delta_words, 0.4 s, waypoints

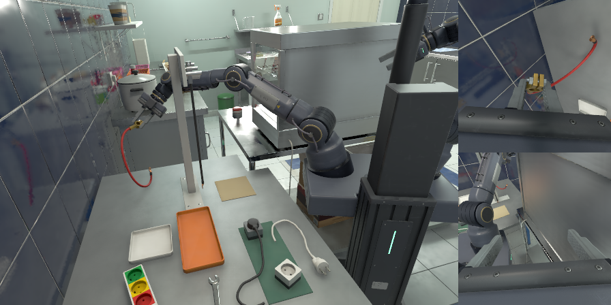R 592 212 1097, -84 49 23, 22 -7 97, 110. L -401 395 1074, -63 63 -45, 77 60 -22, 27. Base. Camera 650, -3 46 89, 100 6 0

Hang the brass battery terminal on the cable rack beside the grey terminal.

R right 0 tipaway 0 L right 64 up 81 away 65 tipaway 21 ccw 12 tipleft 9 close 26 B500500500
